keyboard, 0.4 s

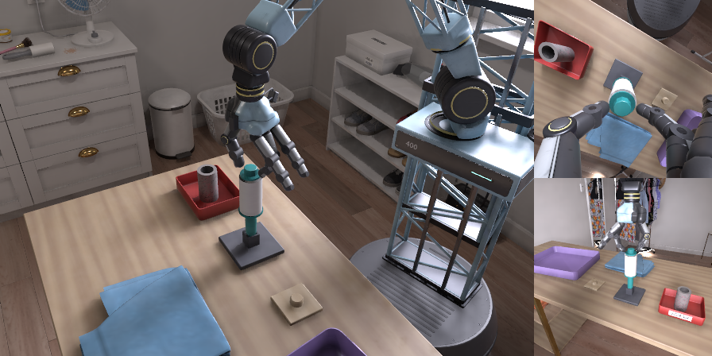R -28 641 939, 0 100 1, 81 0 -59, 44, tips 0 -35 176, 30 125 157, 0 33 178, -30 125 157. Camera 907, 1 59 81, 100 -1 0

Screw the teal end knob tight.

> f1 w1 q40 x1 thumb 0 2 0 middle 0 -2 1
